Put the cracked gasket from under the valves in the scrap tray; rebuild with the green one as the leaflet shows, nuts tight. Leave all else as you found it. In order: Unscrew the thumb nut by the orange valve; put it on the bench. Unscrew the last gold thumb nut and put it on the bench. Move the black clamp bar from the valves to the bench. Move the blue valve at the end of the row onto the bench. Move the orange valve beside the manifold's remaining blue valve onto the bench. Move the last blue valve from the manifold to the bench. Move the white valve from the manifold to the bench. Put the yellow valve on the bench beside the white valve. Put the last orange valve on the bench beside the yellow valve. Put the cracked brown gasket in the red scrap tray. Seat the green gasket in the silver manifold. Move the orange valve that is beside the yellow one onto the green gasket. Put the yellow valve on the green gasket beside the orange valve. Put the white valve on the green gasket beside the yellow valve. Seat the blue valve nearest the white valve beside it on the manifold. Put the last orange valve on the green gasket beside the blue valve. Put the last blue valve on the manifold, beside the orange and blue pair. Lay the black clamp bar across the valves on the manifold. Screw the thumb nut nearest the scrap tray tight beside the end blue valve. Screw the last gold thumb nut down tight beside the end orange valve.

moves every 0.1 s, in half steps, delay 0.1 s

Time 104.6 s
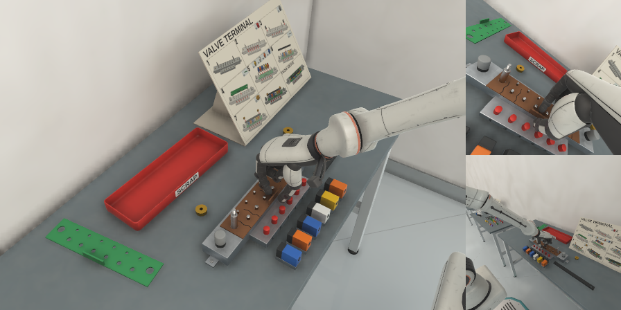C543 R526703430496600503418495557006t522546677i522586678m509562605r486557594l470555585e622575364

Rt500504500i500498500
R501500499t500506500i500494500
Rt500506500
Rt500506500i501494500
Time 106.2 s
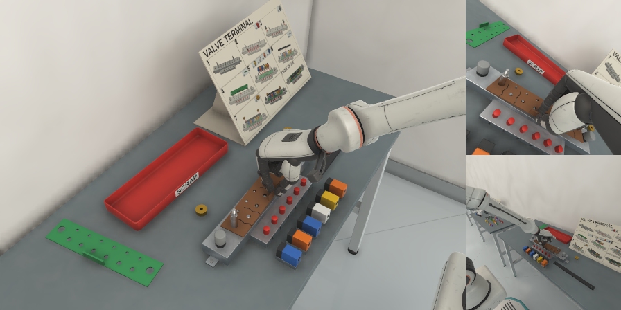C543 R525698430496600502418495557000t520557676i523575678m509562595r486558585l470557576e624575363

R503454503t506528489m500500496r500501496l500501497
R500458500
R501464501m500501497r499502498l500501498
R504476502
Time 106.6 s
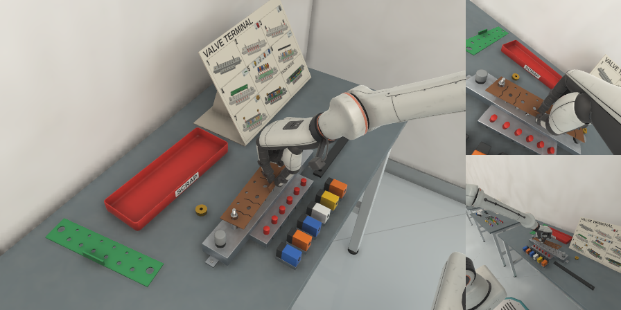C543 R525689430496600503418495557000t521557676i523576678m509563591r486559581l469559573e628574359

R506488503
hold
hold
R507488507496500504500
R509480510490500507500
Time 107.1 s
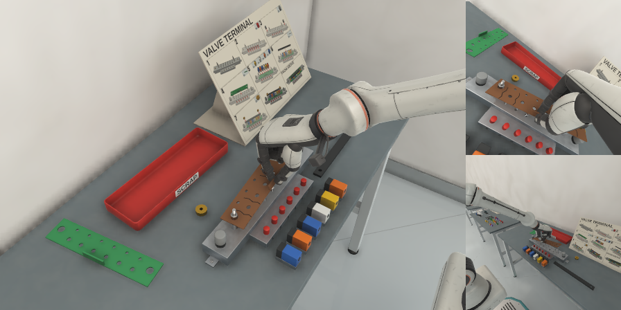C543 R525688430496600503418495557000t522557676i523576678m509564590r486560580l469559572e629574358

R509478510487500509500
R505480506487500509500
R504482504487502509500
R504484504488502508500
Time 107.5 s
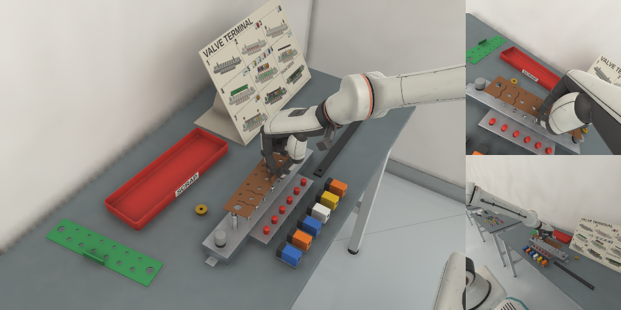C543 R526684431490599494418495557000t521557676i523576678m509564590r486560580l469559572e630574358

R504490502494500505500
hold
hold
hold
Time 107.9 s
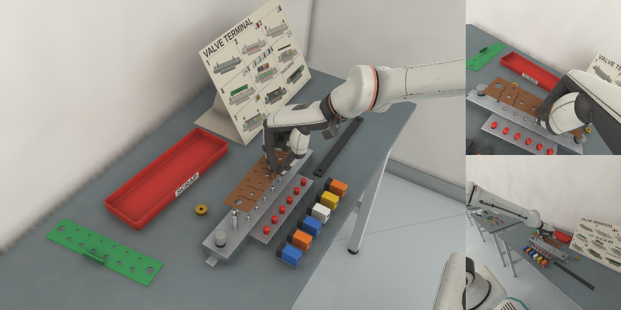C543 R527682431486598489419495558000t521557676i523576678m509564590r486560580l469559572e630574358

R500490497504504496500
R496482493509508495500
R490478493512510495500
R479482498512510495500
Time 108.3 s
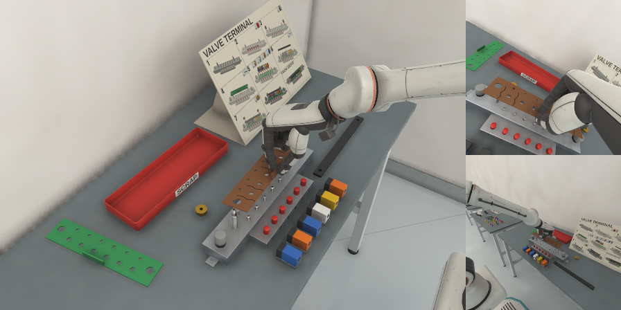C543 R526680431488599492420495560000t521557676i523576678m509564590r486560580l469559572e631573357

R453494511507508496500t507528488i505473488r500501499
R430510521503506500500
R417522528500504500500
R410522532501504501500
